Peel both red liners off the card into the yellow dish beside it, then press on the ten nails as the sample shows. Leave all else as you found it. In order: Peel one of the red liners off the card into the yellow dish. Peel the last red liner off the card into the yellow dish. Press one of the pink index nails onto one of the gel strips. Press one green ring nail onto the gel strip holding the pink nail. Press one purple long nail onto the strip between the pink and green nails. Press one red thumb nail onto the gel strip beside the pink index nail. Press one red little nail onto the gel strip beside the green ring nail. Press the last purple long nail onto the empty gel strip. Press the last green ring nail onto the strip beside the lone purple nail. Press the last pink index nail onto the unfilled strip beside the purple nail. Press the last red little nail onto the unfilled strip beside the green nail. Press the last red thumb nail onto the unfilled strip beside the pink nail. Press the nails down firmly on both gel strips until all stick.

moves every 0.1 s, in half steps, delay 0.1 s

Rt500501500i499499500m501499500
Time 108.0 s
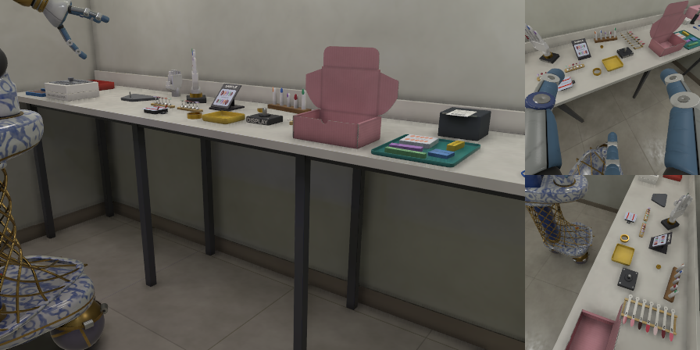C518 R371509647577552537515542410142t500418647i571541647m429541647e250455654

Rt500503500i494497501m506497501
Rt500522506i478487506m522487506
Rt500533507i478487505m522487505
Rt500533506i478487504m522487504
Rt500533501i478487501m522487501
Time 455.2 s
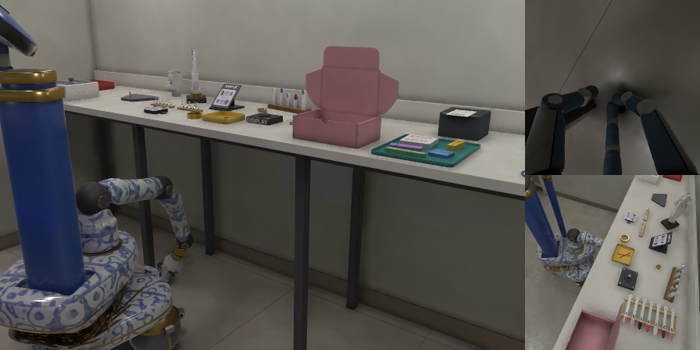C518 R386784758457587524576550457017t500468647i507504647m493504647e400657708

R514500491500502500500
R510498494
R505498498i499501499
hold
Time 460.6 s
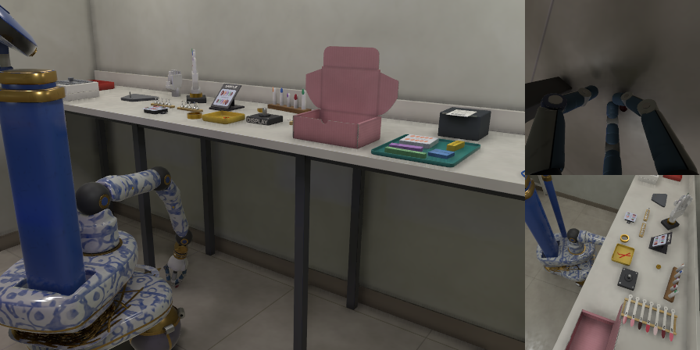C518 R396784751474595517579531447017t500468647i507504647m493504647e397649711

R507502495500502500500
R512500490500504500500
R516500486500506500500
R522500484500508500500
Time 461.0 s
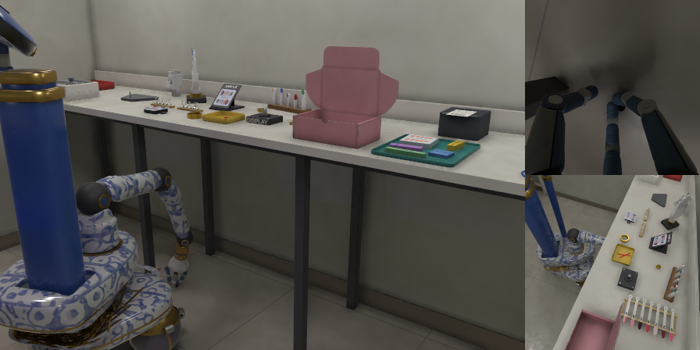C518 R398784749474595518578531445017t500468647i507504647m493504647e399649710

R522498484500508500500
R523498482500508500500e513494493
R522500480500508500500e513496493
R522500480500508500500e520496488
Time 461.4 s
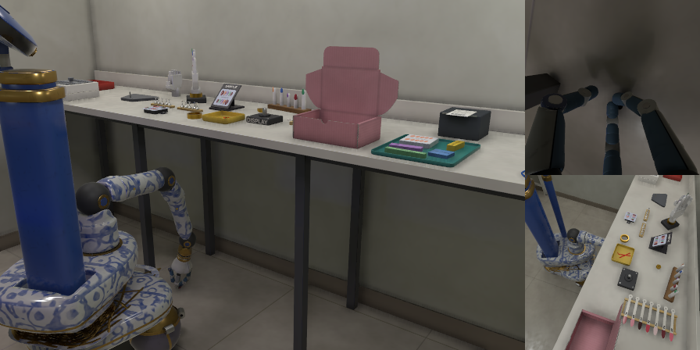C518 R403784746475595519574531441017t500468647i507504647m493504647e402648708

R524498481500510500500
R523500478500512500500
R524500476500512500500
R523500478500510500500
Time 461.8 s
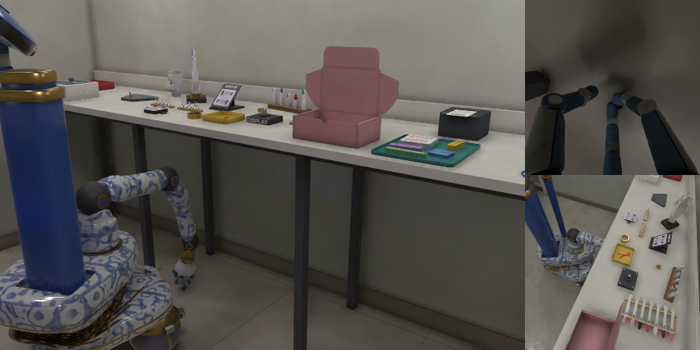C518 R407784741477595521570531435017t500468647i507504647m493504647e408647705

R523500478500510500500
R521500482500510500500
R517500484500508500500
R511500488
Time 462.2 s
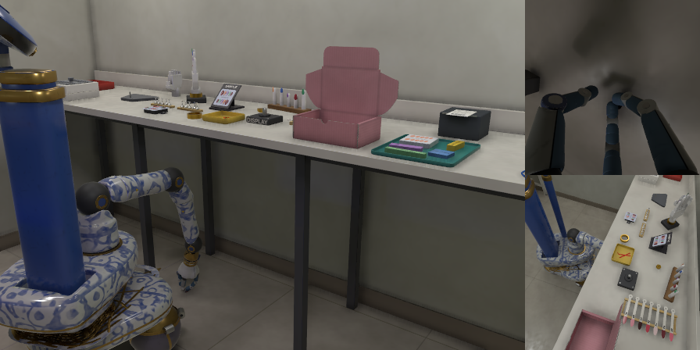C518 R412784737479595523565531430017t500468647i507504647m493504647e412647701

R506500492498502499500
R501500498
R498498504
R497498505
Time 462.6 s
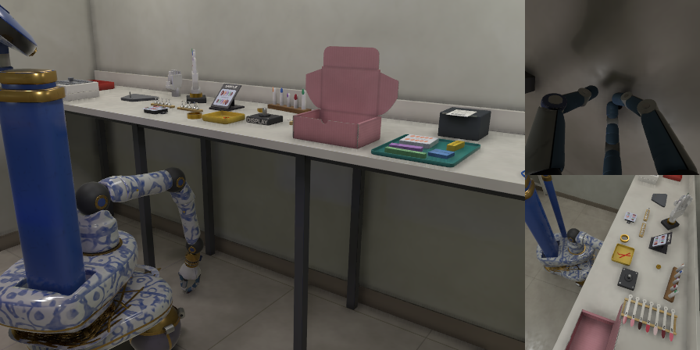C518 R413784736479595522564531429017t500468647i507504647m493504647e412646701

R495496506
R493492505499500497500
R494486503497498496500
R500484500491490491500
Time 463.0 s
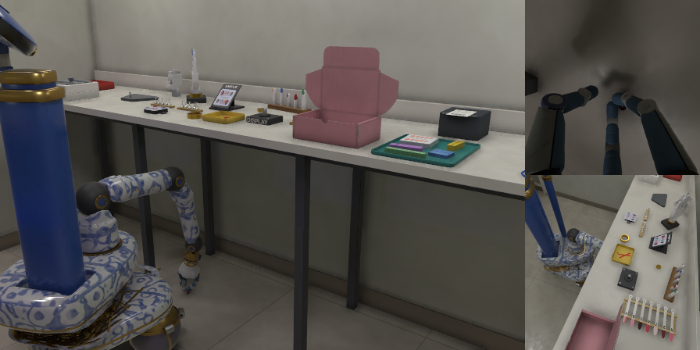C518 R412783737480596522564529429017t500468647i507504647m493504647e411644703

R507484495487482486500
R510490489484480483500
R516494486483480480500
R517498484483482480500
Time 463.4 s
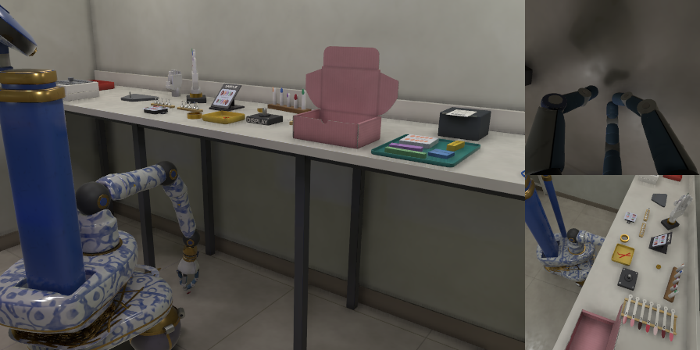C518 R414780735488599511575516435017t500468647i507504647m493504647e399642710

R518500487486484484500
R512502490489488487500
R508500493493492492500
R505500496497496494500
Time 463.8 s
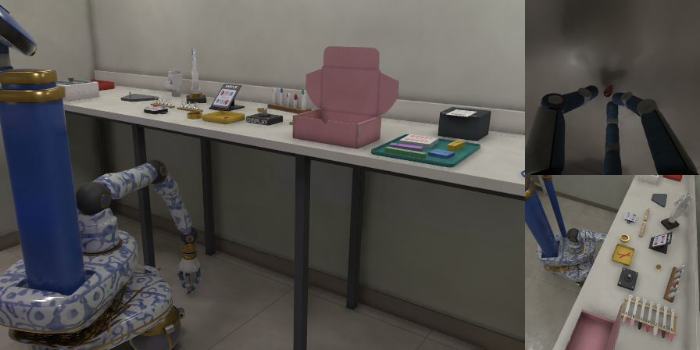C518 R417781732498600501582503443017t500468647i507504647m493504647e391643715

R502500496497498496500
hold
R500500500
hold
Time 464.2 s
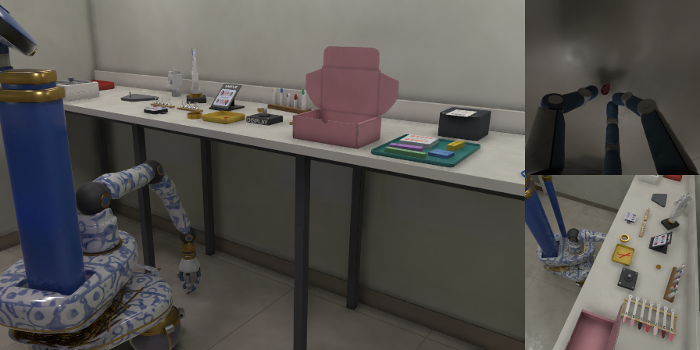C518 R418781732500600500583500444017t500468647i507504647m493504647e389643715

hold
hold
Rt500508500
R500500500
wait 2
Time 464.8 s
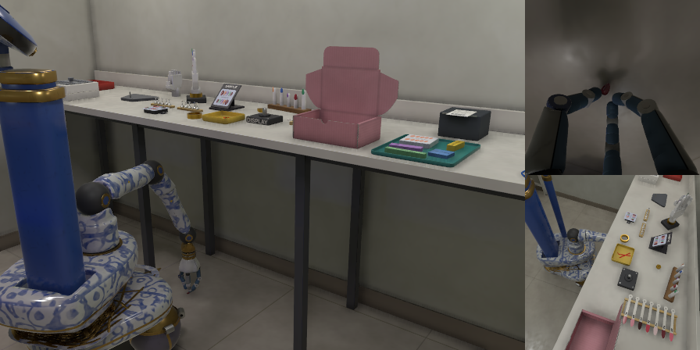C518 R418781732500600500583500444012t500475647i507504647m493504647e389643715

hold
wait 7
R495504504497496496500
R494508508495494493500
R494512508495494493500
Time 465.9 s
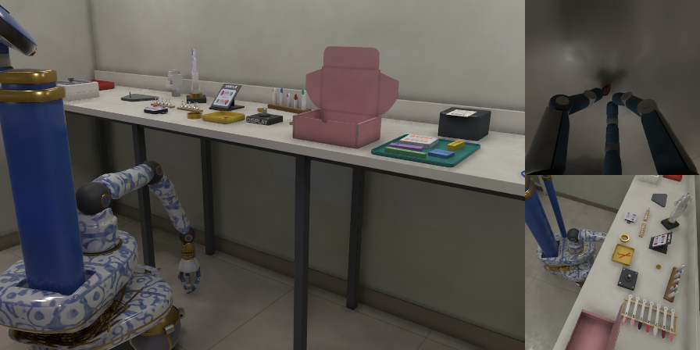C518 R417782733502600498584497446011t500475647i507504647m493504647e386645716

R495512506498498495500
R497510501
R500508500
hold
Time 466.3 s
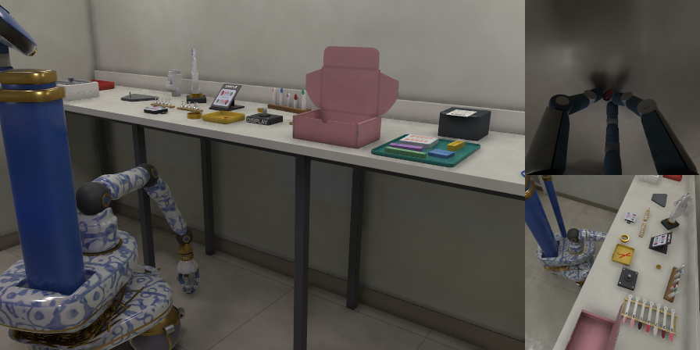C518 R417784733505600497584495447011t500475647i507504647m493504647e383648717

R500504500
hold
R500500500
hold
hold
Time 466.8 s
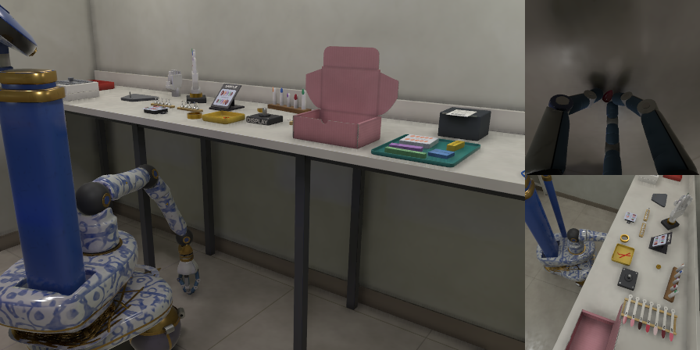C518 R417784733505600497584495447011t500476648i507504647m493504647e383648717

hold
Rt500501501
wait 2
Rt500502500
Rt500503500
Rt500503499
Rt500504499
Rt500504499
hold
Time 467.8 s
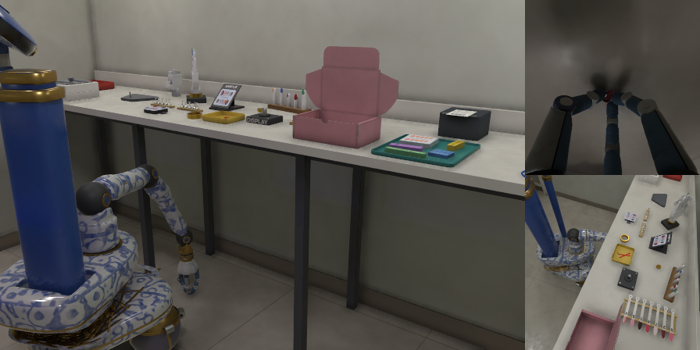C518 R417784733505600497584495447008t500480647i507504647m493504647e383648717

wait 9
Rt500501501
hold
Rt500501500
Rt500503499
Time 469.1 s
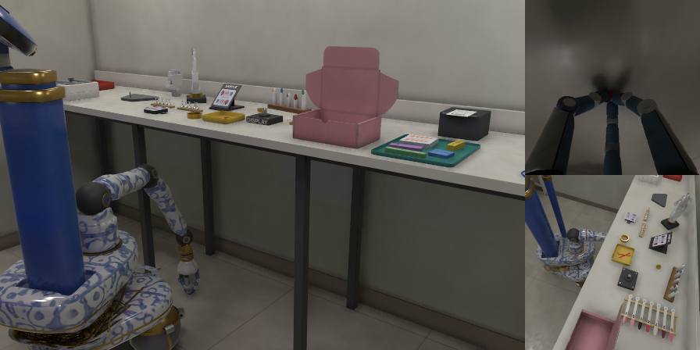C518 R417784733505600497584495447006t500483648i507504647m493504647e383648717

hold
hold
hold
Rt500501500
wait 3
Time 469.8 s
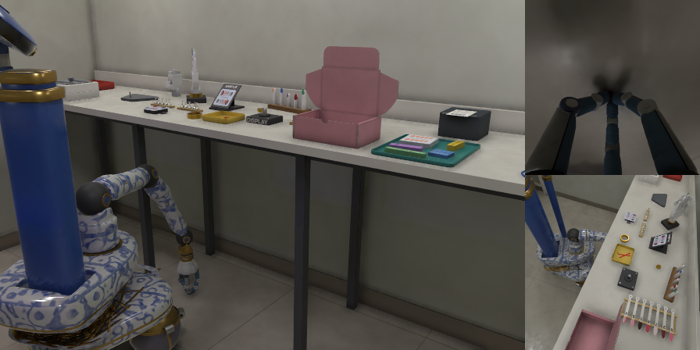C518 R417784733505600497584495447005t500485647i507504647m493504647e383648717

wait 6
Rt500498500
hold
hold
Rt500498500
hold
hold
Rt500498500
hold
hold
Rt500499500
hold
hold
hold
hold
R501500498
R503500499
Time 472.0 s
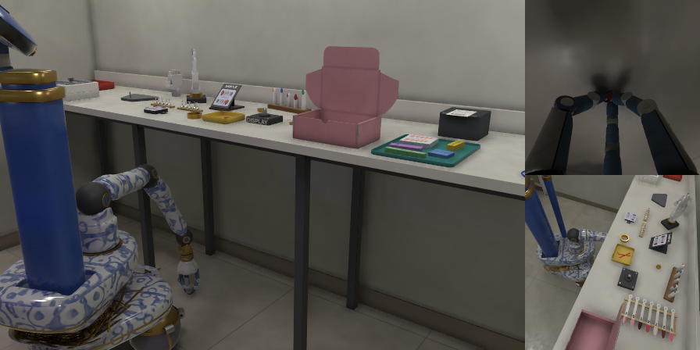C518 R417784733505600497584495447008t500481647i507504647m493504647e383648717

hold
R500502500
hold
hold
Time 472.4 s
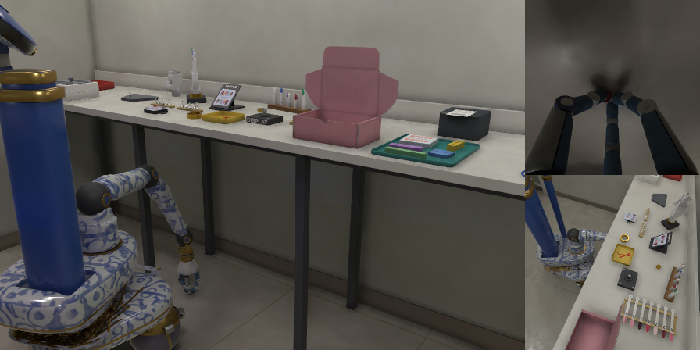C518 R417785733505600497584495447008t500481646i507504647m493504647e383648717

hold
hold
Rt500499500
hold
hold
Rt500501501
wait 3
Rt500501500
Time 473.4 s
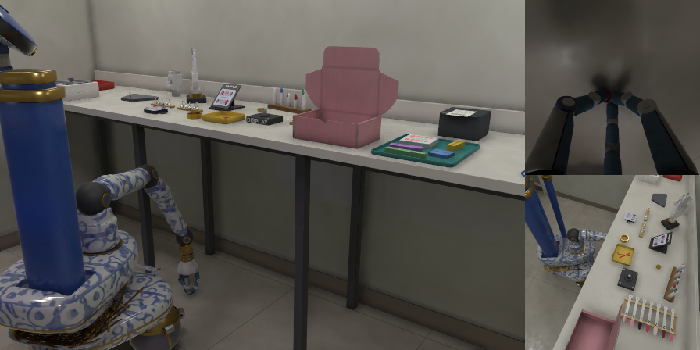C518 R417784733505600497584495447007t500482647i507504647m493504647e384648717

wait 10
R500502500500500500500
hold
R500502500501500503500
hold
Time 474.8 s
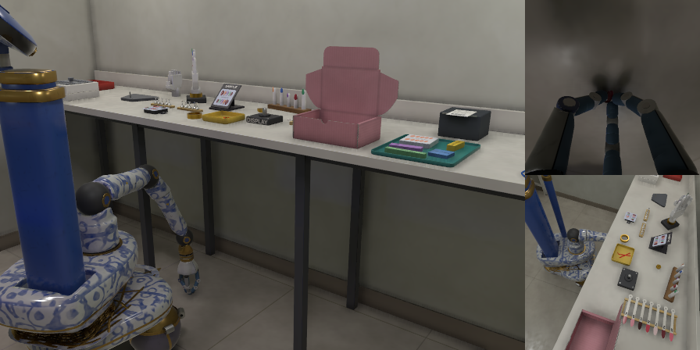C518 R417784733503600498584496447007t500483647i507504647m493504647e384648717

R497500501
R497500501502498501500
hold
hold
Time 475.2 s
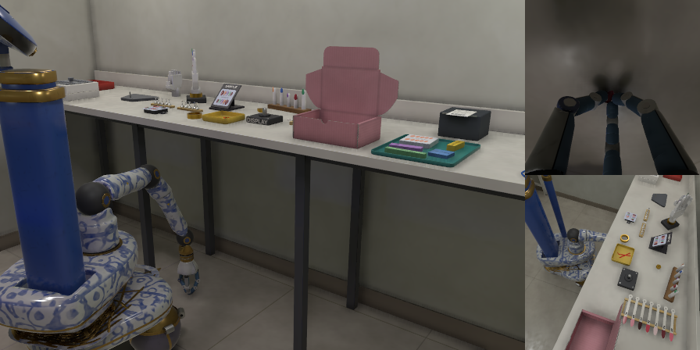C518 R416785733503600499585497447006t500483647i507504647m493504647e386648716

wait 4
Rt500501501
hold
hold
Rt500501500
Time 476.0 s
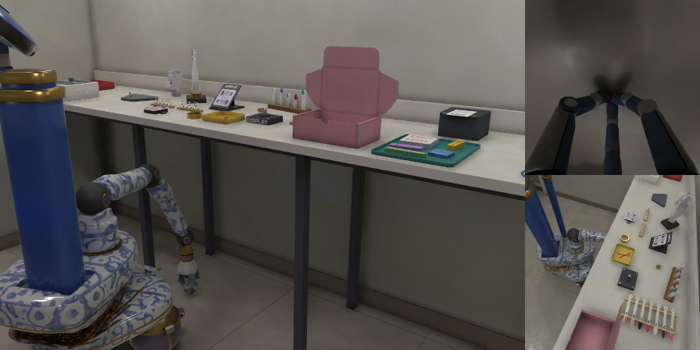C518 R416784733502600499585497447006t500484648i507504647m493504647e386648716

Rt500502500
hold
hold
hold
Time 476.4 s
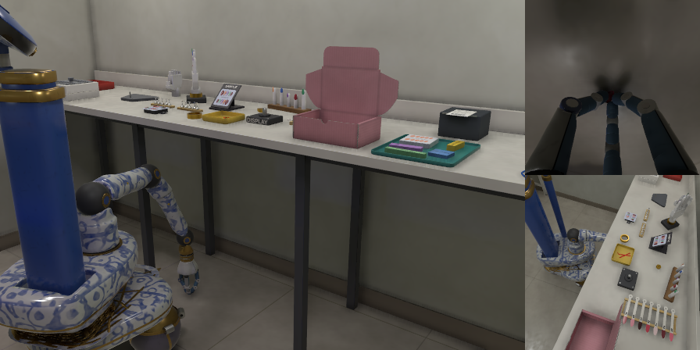C518 R416784733502600499585497447005t500485648i507504647m493504647e386647716

hold
R500502500
R499502502
hold
R499502502
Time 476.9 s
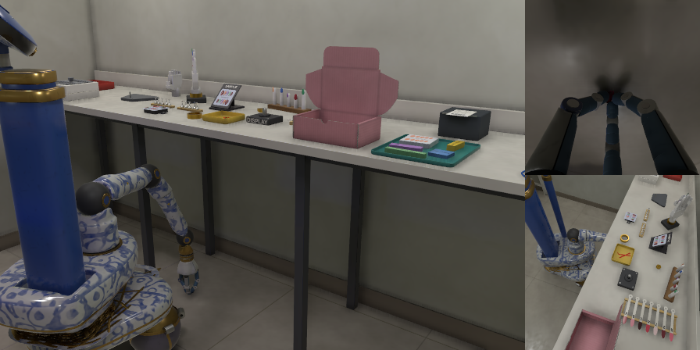C518 R416784734502600499585497447005t500486648i507504647m493504647e385648716

hold
R499502502
R497502501t500499500m501499500
hold
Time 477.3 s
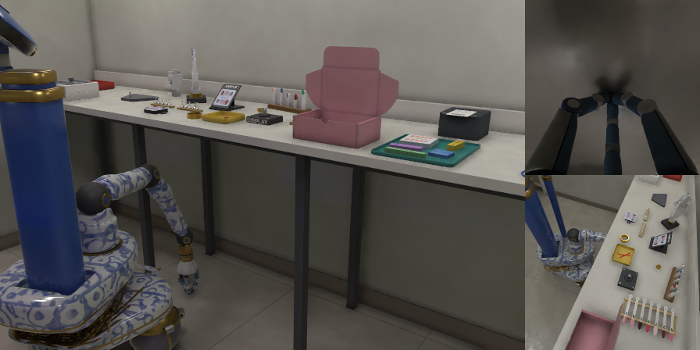C518 R416784734502600499585497447004t500487648i507504647m493505647e385648716

hold
hold
R499500502m501498499
hold
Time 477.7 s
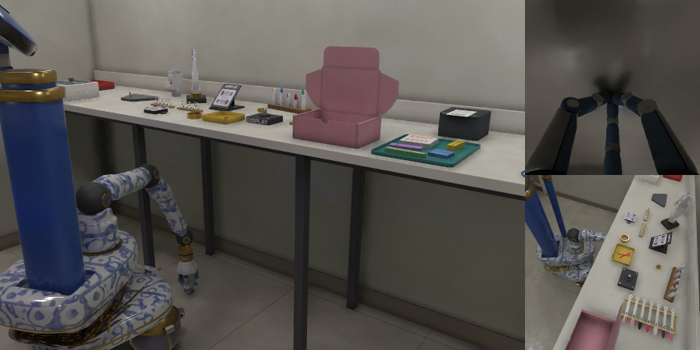C518 R416784734503600499585497447004t500486647i507504647m493504647e385648716

hold
hold
hold
hold
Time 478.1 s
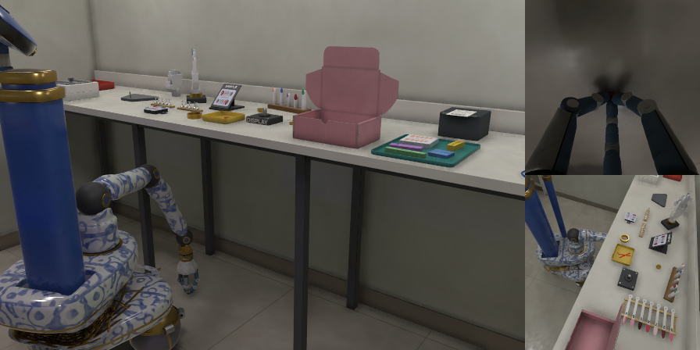C518 R415784734503600499585497447004t500486648i507504647m493503647e385648717

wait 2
R500498500
hold
R500498500
R500496500
